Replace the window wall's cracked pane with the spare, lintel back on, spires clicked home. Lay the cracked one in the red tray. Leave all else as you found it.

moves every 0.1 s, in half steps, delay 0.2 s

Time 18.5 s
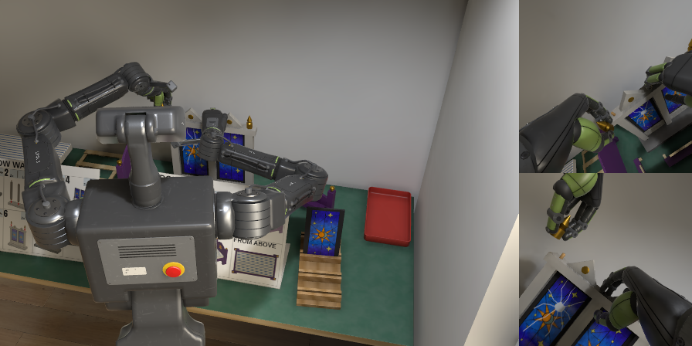C540 R467766626498575566498434575034t515522624i524571625m506572625r490540567l478539560e540757550 L428752623502600507473508404010t515465624i524440625m506439625r490457556l478458551e361720550

R501462492m500489497 L461502396498504500500t501487496i499505499m500508497
R507430491492502501500m500494498e501460516 L462516402e432506452
R517410489488504501500m500506502e500446518 L465538411m500507497
R533424493480508502500m500510503e507448513 L477566436t501488496i499505498
R548450500472510502500m500510503 L489592463
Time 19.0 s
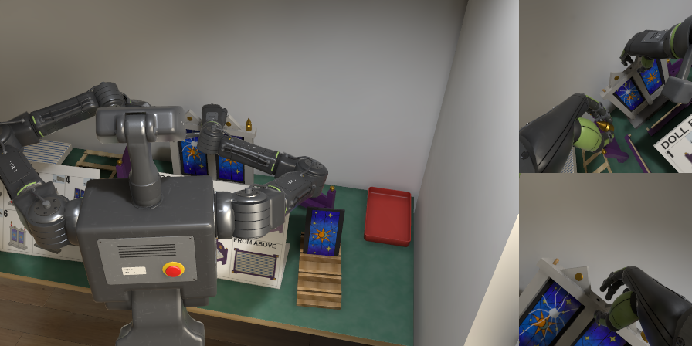C540 R467759625498577563498437577029t515522624i524571625m506561622r490540567l478539560e540753551 L418754597503600507467508406010t515465624i524440625m506439625r490457556l478458551e340722537

R558468507466510503500 L497604486t501490497i499503499m500506498
R561474509466510503500 L500608496t501492498i499502499m500505498
R560476507468510503500 L502608498
R556476505468510503500 L500604496e503550494
R556476505468510501500 L500604496t500490497i499504499e504548494
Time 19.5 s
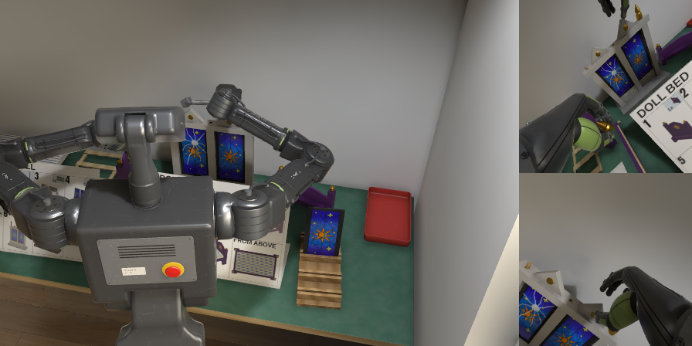C540 R480746624501591542506458591034t515522624i524571625m506572626r490540567l478539560e543741553 L414778588503600506467507406011t515466624i524440625m506439625r490457556l478458551e334734532

R556480505468512501500 L500606496t501489496m500506497e508554495
R552494504470510501500 L500608496t500490497e511558493
R542508506476508502500 L500604498t501489496e515556493
R524522502488506501500 L500604498t501488496i499505498m500507497e517554493
R508530499496502500500 L500604498e519554492
